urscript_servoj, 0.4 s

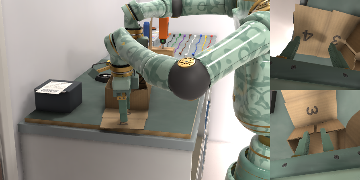R joints 96 28 -86 96 120 -111 10, 520 -103 92, 1 0 -100, -100 -7 -1, 27. L joints 74 47 -65 106 116 -115 -84, 491 216 51, -4 -12 -99, 8 -99 12, 70. Torso joints 233. Base. Camera 298 1299 478, 14 -94 -31, -99 -15 1
servoj([1.6693, 0.4805, -1.5049, 1.6772, 2.0868, -1.9375, 0.1763]) # right
rq_move(191) # right
servoj([1.2830, 0.8257, -1.1370, 1.8449, 2.0267, -1.9996, -1.4675]) # left
rq_move(93) # left
set_torso([0.233])
set_base([0.000, 0.000, 0.0000])

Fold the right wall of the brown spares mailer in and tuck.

servoj([1.6512, 0.4756, -1.5104, 1.6614, 2.0712, -1.9320, 0.1642]) # right
rq_move(185) # right
servoj([1.2664, 0.8852, -1.1215, 1.8843, 1.9720, -1.9913, -1.4956]) # left
rq_move(94) # left
set_base([0.000, 0.000, 0.0006])
